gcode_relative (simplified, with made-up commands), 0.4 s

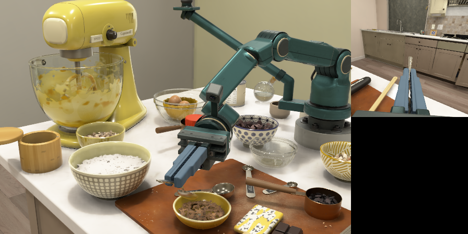R 571 -128 879, 99 7 -9, 7 -100 0, 3. Camera 1026 115 1141, -84 -45 -31, -47 88 0

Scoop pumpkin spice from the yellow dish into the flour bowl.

G91 G1 X-1.5 Y2.6 Z-2.8 A0.3 B-4.6 C0.7 S0.0
